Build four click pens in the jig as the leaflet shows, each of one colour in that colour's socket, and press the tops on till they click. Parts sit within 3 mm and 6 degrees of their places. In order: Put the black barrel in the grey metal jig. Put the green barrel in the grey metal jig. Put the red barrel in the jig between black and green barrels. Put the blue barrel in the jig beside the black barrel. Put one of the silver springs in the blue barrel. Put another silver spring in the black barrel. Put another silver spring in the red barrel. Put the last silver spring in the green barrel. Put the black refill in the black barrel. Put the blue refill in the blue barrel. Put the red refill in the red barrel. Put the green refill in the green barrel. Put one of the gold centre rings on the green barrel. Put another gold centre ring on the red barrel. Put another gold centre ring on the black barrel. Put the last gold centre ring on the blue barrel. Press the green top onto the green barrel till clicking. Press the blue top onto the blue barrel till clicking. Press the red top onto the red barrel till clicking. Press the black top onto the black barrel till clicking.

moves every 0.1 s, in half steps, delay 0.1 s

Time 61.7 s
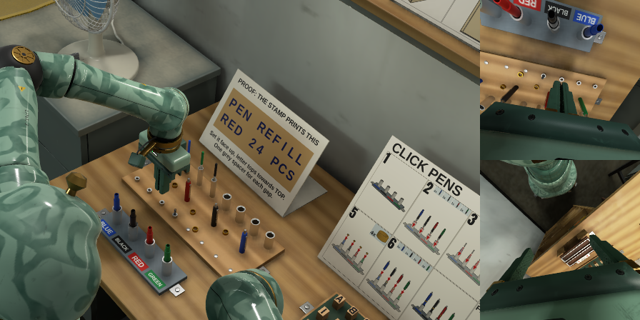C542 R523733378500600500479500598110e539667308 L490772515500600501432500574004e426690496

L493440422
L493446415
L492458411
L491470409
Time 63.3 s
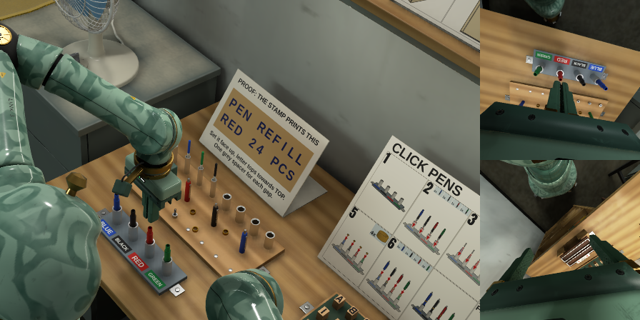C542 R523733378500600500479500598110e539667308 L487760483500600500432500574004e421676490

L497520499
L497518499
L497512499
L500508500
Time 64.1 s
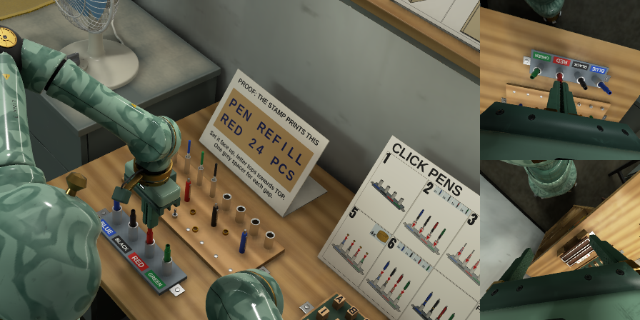C542 R523733378500600500479500598110e539667308 L486765484500600500432500574004e422678491

hold
hold
hold
L500498500500500500518
hold
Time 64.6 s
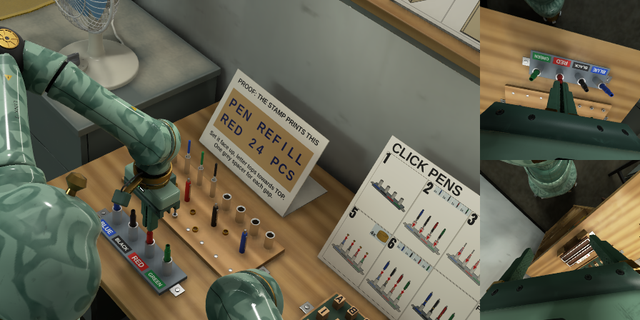C542 R523733378500600500479500598110e539667308 L486766483500600500432500574004e422678492

hold
hold
hold
hold
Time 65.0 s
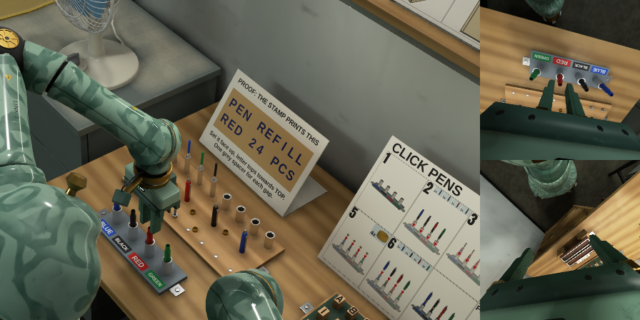C542 R523733378500600500479500598110e539667308 L486766483500600500432500574022e422679492

L497490499
L499480503
L509478523
L520486547
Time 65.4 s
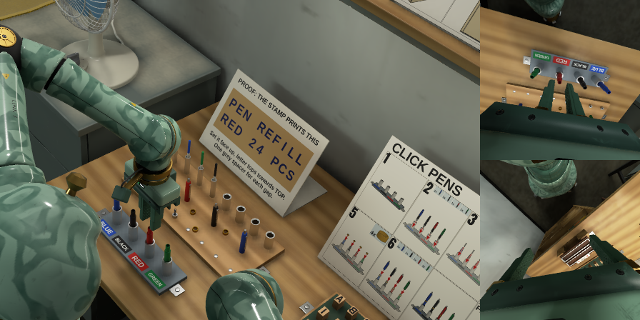C542 R523733378500600500479500598110e539667308 L486764484500600500432500574022e422677491

L529504570
L533522584
L534540586
L532550578
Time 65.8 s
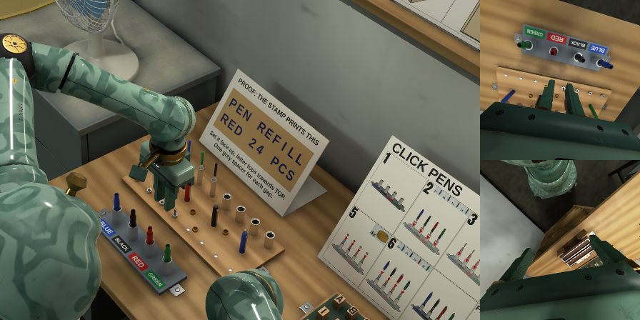C542 R523733378500600500479500598110e539667308 L493765500499600499432500574022e425683494

L523554555
L514552531
L505540514
L501524504
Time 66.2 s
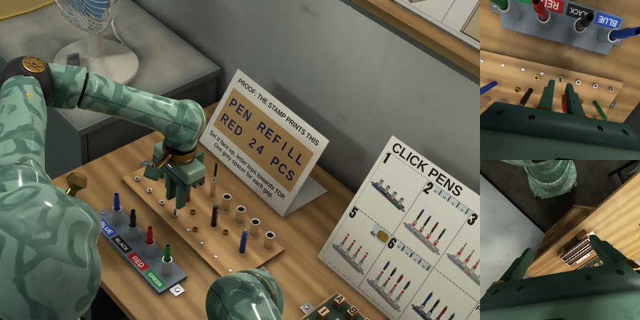C542 R523733378500600500479500598110e539667308 L497777510499600499432500573022e430696497

L500510500
L499504498
hold
hold
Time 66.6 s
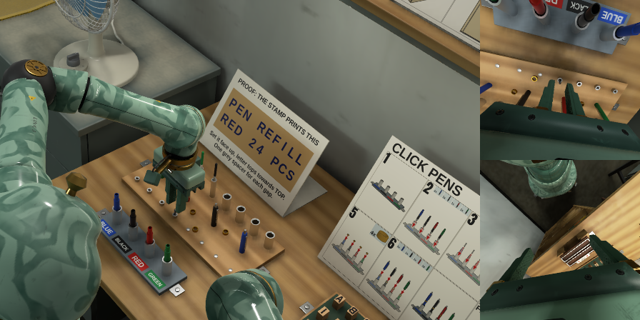C542 R523733378500600500479500598110e539667308 L497779510500600500432500574022e431698498

hold
L500498500
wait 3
L499512498
L499524498
L500526500
